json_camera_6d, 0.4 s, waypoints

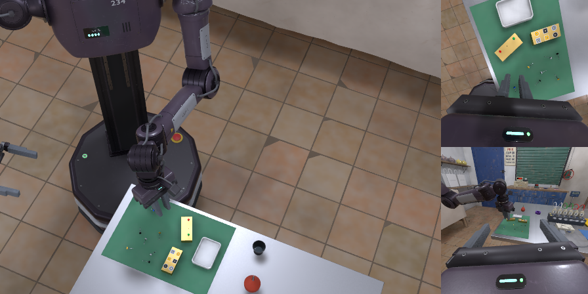R -490 65 1571, 97 23 0, -18 76 -62, 110. L -156 165 1701, 15 66 73, -71 59 -38, 18. Camera 1598, 2 -53 -85
{"right": {"position": [-0.490, 0.065, 1.571], "rotation": [0.144, -0.606, -0.782, -0.176, 0.762, -0.623], "gripper": 0.110}, "left": {"position": [-0.156, 0.165, 1.701], "rotation": [0.685, 0.467, -0.560, -0.713, 0.587, -0.383], "gripper": 0.018}}

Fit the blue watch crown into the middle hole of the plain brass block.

{"right": {"position": [-0.491, 0.065, 1.571], "rotation": [0.144, -0.607, -0.782, -0.175, 0.762, -0.624], "gripper": 0.110}, "left": {"position": [-0.178, 0.157, 1.724], "rotation": [0.892, 0.400, -0.211, -0.451, 0.755, -0.476], "gripper": 0.018}}
